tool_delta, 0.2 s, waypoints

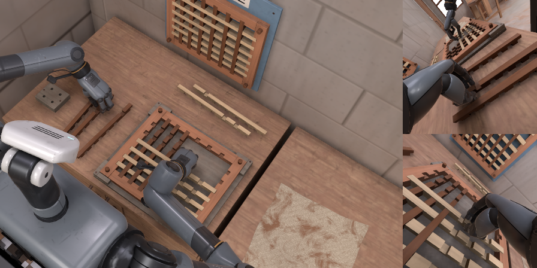R 29 1355 628, 4 100 6, 49 -7 87, 7, tips 16 36 122, 25 60 124, 6 59 124, -14 43 57. L -253 1371 859, 5 100 -3, -84 6 54, 15, tips 16 -31 123, 25 -62 125, 6 -63 124, -13 -41 66. Base. Camera 2264, 6 87 49, 100 -7 0

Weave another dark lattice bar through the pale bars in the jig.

R500500501500501500493t502509497i499495498m500494498r500500500 L500500500500500500492t500496500i499506499m500504500r500500500 B500500500
